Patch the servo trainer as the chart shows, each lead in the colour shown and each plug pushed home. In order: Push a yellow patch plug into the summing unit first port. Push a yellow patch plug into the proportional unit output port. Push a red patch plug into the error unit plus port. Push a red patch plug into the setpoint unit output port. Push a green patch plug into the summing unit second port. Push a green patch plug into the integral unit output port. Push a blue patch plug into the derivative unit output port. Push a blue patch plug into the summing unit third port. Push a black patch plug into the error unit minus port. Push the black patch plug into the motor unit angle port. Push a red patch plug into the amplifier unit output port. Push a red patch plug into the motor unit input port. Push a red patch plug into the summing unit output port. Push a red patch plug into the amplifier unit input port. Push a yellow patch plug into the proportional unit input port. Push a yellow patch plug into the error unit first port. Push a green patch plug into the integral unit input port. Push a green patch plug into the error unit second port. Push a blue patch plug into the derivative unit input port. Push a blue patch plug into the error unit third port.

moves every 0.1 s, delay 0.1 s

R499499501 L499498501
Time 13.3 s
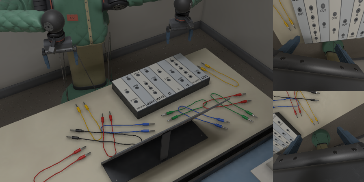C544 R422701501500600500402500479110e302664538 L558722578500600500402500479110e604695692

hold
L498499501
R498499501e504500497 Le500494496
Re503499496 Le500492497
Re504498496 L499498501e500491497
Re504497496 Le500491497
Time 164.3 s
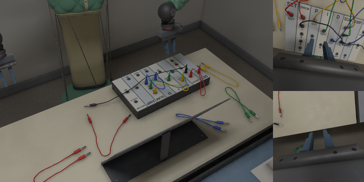C544 R358727498522591465416500446029e246704590 L544731564514597479417500444029e606651679

L446496474513483511500e488493422
L446498474512484512500e485499430
L447499473511484514500e483503438
L447500473510483515500e482505444
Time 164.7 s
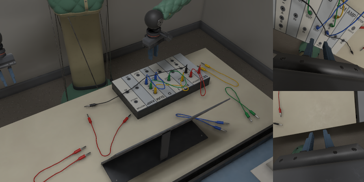C544 R358726499522591465416500446029e245703590 L520730553500600501434501425029e601648646

L448500474509484515500e481508450
L448502474508484515500e482513456
L447505473507483516500e481518459
L448507473506483517500e483521466
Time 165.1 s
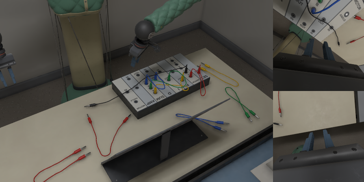C544 R358726499522591465416500446029e245703590 L497730540476596513454501411029e593651625

L449510473505483518500e483525470
L451513474503483517500e483529474
L453522475502483518500e483534477
L458530478501483518500
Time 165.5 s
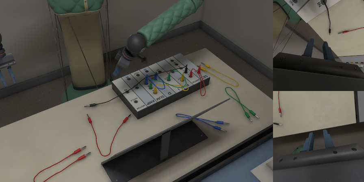C544 R357726498522591465416500446029e245703590 L473735528450586512479501402029e586660612

L469541483500483518500
L479548489499484518500
L486550493498485516500
L489544495497487513500e492546510
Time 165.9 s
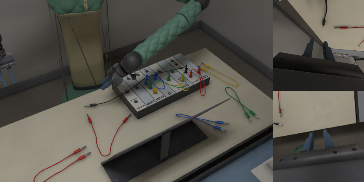C544 R357726499522591465416500446029e245703590 L458752520428569499503501400029e581679610

L490537497497491509500e490536505
L491528498498495505500
L495515500
L500505501499499500500
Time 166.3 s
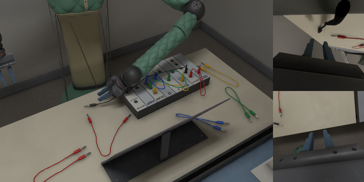C544 R357726499522591465416500446029e245703590 L453768518419558487516501401029e578694612

hold
hold
hold
hold
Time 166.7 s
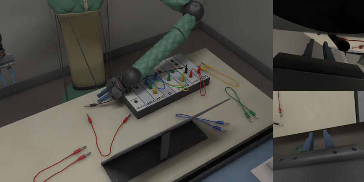C544 R357726499522591465416500446029e245703590 L452770518419558486517500401029e578695613

L502499501
L503499502
hold
hold
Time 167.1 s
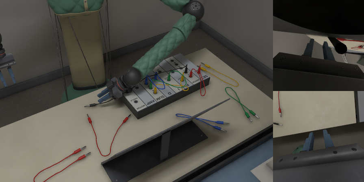C544 R357726499522591465416500446029e245703590 L453770518419558486517500401029e578695613

hold
L491506500501501494500
L482513498501502490500
L480515497501501491500
L484516499501501493500
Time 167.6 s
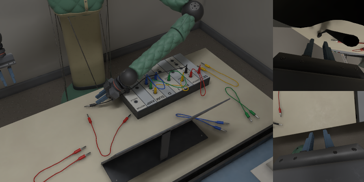C544 R357726499522591465416500446029e245703590 L449773517424564488515500401029e575692607

L489511500
L494507500500500499500
L499504501
hold
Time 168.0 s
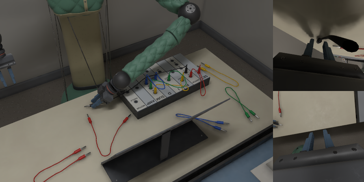C544 R357726498522591465416500446029e245703590 L444779517428568489514500401029e571692601

hold
L500498501500500500471
hold
hold
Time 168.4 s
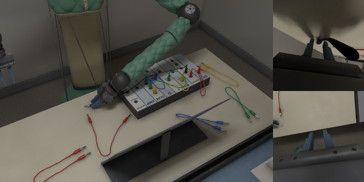C544 R357726499522591465416500446029e245703590 L444779517428568489515500401029e570692600

hold
hold
hold
L501487501e500495497
L503474501e502487496
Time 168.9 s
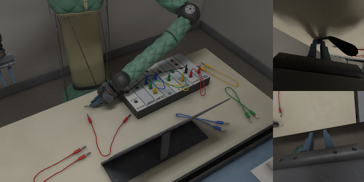C544 R357726499522591465416500446029e245703590 L444779517428568489515500401013e570692600

L506462502500502497500e505475495
L508454503501505494500
L512446502501509490500
L516444503501511486500e500455487
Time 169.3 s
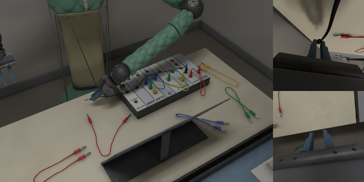C544 R357726499522591465416500446029e245703590 L446764517430571492512500401013e574680599

L519443503501512485500e498452487
L521443503500512484500e497453489
Re504505496 L523444502499512484500e496456491
L527446500499512485500e495459493
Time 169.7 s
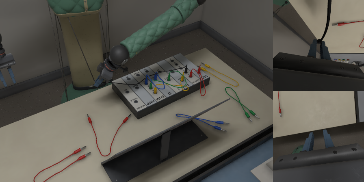C544 R357726499522591465416500446029e245703590 L452743517444583501497499400013e575659596

L531449496499513485500e495461495
L536453491498513485500e494465495
L541460486497512485500e495471497
L546464481495512484500e494471497
